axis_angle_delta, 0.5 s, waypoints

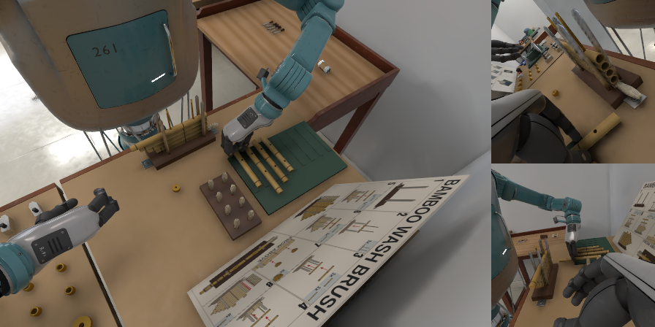R 375 -204 133, -71 27 -65, 35 94 0, 28, tips 15 26 124, 24 68 126, 6 68 125. L 373 126 27, -1 -2 -100, 6 100 -2, 7, tips 14 -31 125, 15 -63 126, 7 -43 73. Base. Camera 678 -138 586, -39 39 -84, 60 79 9

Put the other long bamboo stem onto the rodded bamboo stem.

right position: 0.0 0.0 0.0; thumb: 0.0 0.0 0.0; index: 0.0 0.0 0.0; middle: 0.0 0.0 0.0
left position: 0.0 0.0 -0.5; gripper: 0.1; thumb: 0.1 -0.6 0.0; index: 0.1 0.5 0.0; middle: 0.0 0.0 0.1
base: 0.0 0.0 0.0
